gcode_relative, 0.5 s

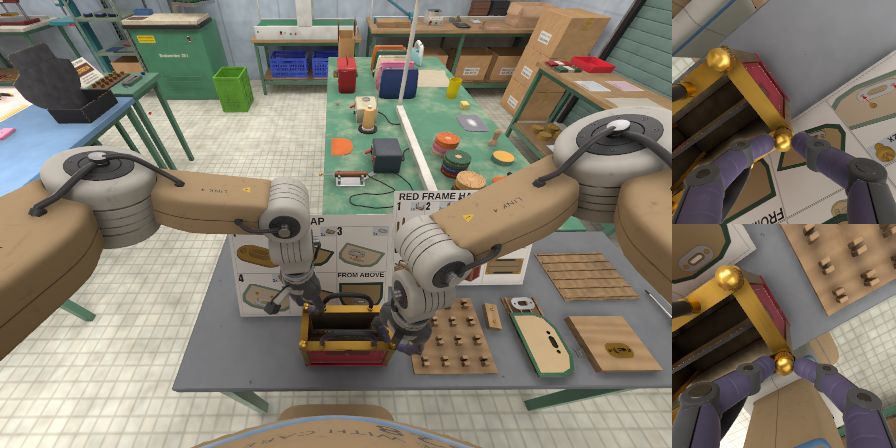R 269 -122 164, 0 0 -100, -54 -84 0, 15, tips 0 -16 146, 0 16 147. L 352 71 164, 0 0 -100, 54 84 0, 14, tips 0 15 146, 0 -16 147. Base. Head 0 48. Camera 95 0 731, 67 0 -74, 0 -100 0

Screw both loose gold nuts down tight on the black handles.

T1 G91 G1 X0.0 Y0.0 Z0.0 A0.0 B0.1 C-58.1 S0.0
T1 M100 (thumb) 0.0 19.8 -11.1
T1 M100 (index) 0.0 -28.1 -18.1
T2 G91 G1 X0.0 Y-0.3 Z0.5 A0.0 B0.2 C-58.1 S0.0
T2 M100 (thumb) 0.0 -17.5 -10.0
T2 M100 (index) 0.0 23.4 -16.0
